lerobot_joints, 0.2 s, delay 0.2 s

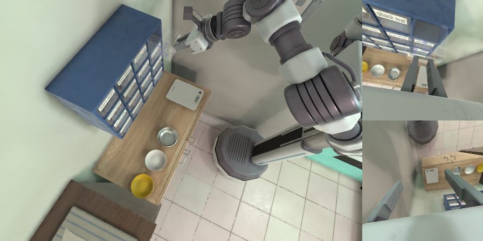R joints 170 6 -129 89 -84 78 146, 366 -93 1454, 0 0 -100, 0 100 0, 104. L joints 128 16 -107 76 -66 0 -34, 715 92 1354, 70 -7 -71, -10 -100 0, 21. Torso joints 825. Camera 576 525 1808, 6 -35 -93, -94 -33 6
{"right_j1.pos": 169.6, "right_j2.pos": 5.7, "right_j3.pos": -128.7, "right_j4.pos": 89.0, "right_j5.pos": -84.4, "right_j6.pos": 78.2, "right_j7.pos": 146.2, "right_grip.pos": 100, "left_j1.pos": 128.2, "left_j2.pos": 16.1, "left_j3.pos": -107.4, "left_j4.pos": 75.5, "left_j5.pos": -66.4, "left_j6.pos": 0.3, "left_j7.pos": -33.9, "left_grip.pos": 20, "t1.pos": 824.9}

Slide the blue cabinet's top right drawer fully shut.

{"right_j1.pos": 169.6, "right_j2.pos": 5.7, "right_j3.pos": -128.7, "right_j4.pos": 89.0, "right_j5.pos": -84.4, "right_j6.pos": 78.2, "right_j7.pos": 146.2, "right_grip.pos": 100, "left_j1.pos": 123.5, "left_j2.pos": 6.2, "left_j3.pos": -112.1, "left_j4.pos": 50.1, "left_j5.pos": -61.6, "left_j6.pos": 8.1, "left_j7.pos": -46.3, "left_grip.pos": 20, "t1.pos": 824.9}
